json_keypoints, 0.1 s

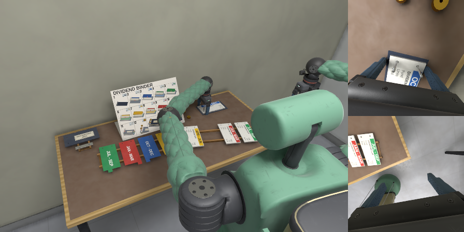R 550 -527 288, 0 0 -100, 0 -100 0, 110. L 968 -155 15, 0 0 -100, 99 15 0, 102. Base. Camera -267 434 996, 75 -23 -61, -28 -96 2
{"right": {"points": [550.0, -527.6, 407.8, 549.7, -462.4, 287.9, 549.7, -592.4, 287.7]}, "left": {"points": [967.9, -155.9, 135.1, 1027.8, -146.5, 15.0, 907.5, -164.4, 15.2]}, "base": [0.0, 0.0, 0.000]}

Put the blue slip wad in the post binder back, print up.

{"right": {"points": [550.0, -527.4, 407.9, 549.7, -462.3, 288.0, 549.7, -592.3, 287.9]}, "left": {"points": [967.2, -154.4, 160.0, 1027.2, -146.4, 39.8, 906.7, -163.2, 40.2]}, "base": [0.0, -0.1, 0.000]}
